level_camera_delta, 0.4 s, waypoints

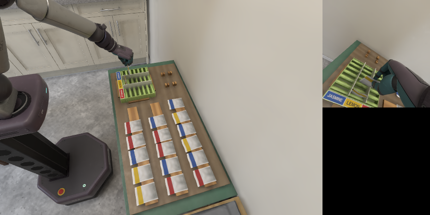R -166 608 704, -2 100 5, 98 1 19, 0, tips 15 40 123, 16 55 125, 7 45 62, -10 42 56, -22 42 51. Base. Camera 808, 3 82 57, 100 -3 0

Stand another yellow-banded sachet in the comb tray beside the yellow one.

R498602500498501500500t502508498i502492497m500500500r500500500l500500500 B500500500
